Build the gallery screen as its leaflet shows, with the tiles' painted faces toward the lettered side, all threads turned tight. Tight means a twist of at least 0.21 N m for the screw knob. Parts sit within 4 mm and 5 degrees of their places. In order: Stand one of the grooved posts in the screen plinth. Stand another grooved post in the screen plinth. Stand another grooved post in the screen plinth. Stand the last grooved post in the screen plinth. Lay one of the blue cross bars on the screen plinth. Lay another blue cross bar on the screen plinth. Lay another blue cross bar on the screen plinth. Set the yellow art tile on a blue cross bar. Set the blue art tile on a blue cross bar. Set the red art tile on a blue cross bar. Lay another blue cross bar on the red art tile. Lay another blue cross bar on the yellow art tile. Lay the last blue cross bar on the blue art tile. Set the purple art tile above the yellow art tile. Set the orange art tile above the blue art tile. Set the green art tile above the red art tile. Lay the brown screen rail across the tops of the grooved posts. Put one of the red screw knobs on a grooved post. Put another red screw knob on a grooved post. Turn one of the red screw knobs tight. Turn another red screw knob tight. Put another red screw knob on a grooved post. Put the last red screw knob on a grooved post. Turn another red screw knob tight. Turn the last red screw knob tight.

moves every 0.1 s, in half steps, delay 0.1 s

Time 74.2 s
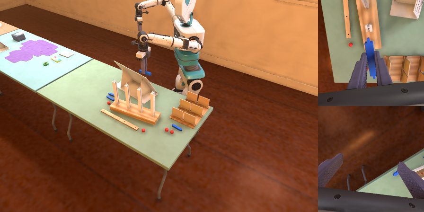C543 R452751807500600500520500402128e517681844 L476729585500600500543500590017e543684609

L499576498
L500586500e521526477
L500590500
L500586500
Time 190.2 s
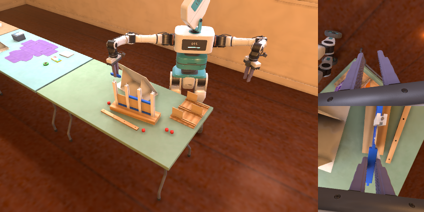C543 R419757615500600500455500411017e442709684 L670752598500600500534500406032e705705661

R529534472500496500500
R514534486
R502528497e499500504
R499516502
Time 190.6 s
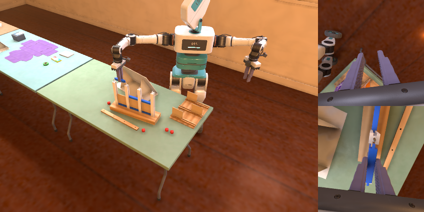C543 R427764608499600501457500410017e443710680 L670752598500600500534500406032e705705661

hold
hold
hold
R500508500
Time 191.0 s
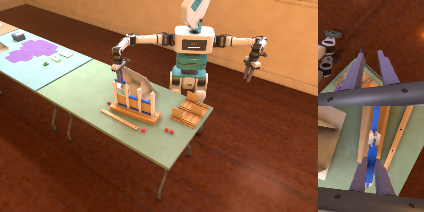C543 R426766608500600500457500410017e443710681 L670752598500600500534500406032e705705661

R500520500
R500538500
R498558499
R498580499
